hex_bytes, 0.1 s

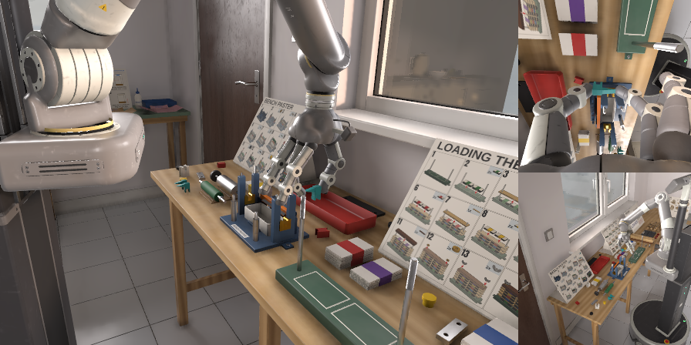R 122 292 770, -3 100 -1, -87 -3 -49, 38, tips 0 -32 176, 30 100 174, 0 29 178, -30 106 171. Base. Camera 463, 0 32 95, 100 -2 0

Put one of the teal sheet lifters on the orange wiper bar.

7127E777B80A8037F1D8D800800800800800800800800800800800800800800800
